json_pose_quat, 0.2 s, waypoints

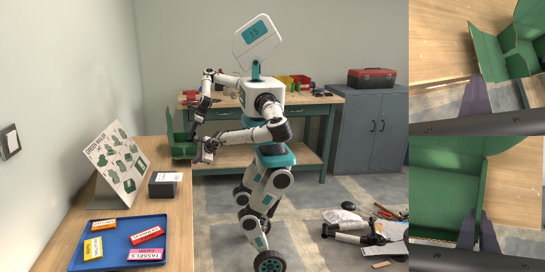R 459 -121 33, 43 1 -90, 2 -100 0, 9. L 423 232 34, 44 -57 -69, -9 -80 60, 0. Base. Camera 399 1593 698, -2 -93 -36, -100 3 -3
{"right": {"position": [0.459, -0.121, 0.033], "rotation": [0.001, -0.976, -0.012, -0.219], "gripper": 0.009}, "left": {"position": [0.423, 0.232, 0.034], "rotation": [0.319, 0.919, 0.032, 0.228], "gripper": 0.000}, "base": [0.000, 0.000, 0.000]}

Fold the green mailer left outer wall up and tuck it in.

{"right": {"position": [0.458, -0.119, 0.029], "rotation": [0.005, -0.977, -0.013, -0.215], "gripper": 0.000}, "left": {"position": [0.447, 0.188, 0.083], "rotation": [0.358, 0.907, 0.088, 0.205], "gripper": 0.049}}
